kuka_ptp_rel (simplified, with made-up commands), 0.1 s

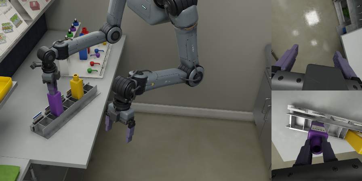R joints 10 -2 -8 83 -9 -93 -130, 482 -165 203, -1 0 -100, -55 -84 0, 28. L joints -18 3 9 124 20 -98 -2, 343 352 295, 16 7 -99, 42 -91 0, 94. Torso joints 711. Base. Camera 693 1194 1183, -36 -72 -60, -90 44 1

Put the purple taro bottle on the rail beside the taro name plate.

R: PTP_REL {A1 0.08, A2 0.11, A3 -0.17, A4 -1.08, A5 -0.03, A6 1.03, A7 0.18}
R: GRIP(0.2)
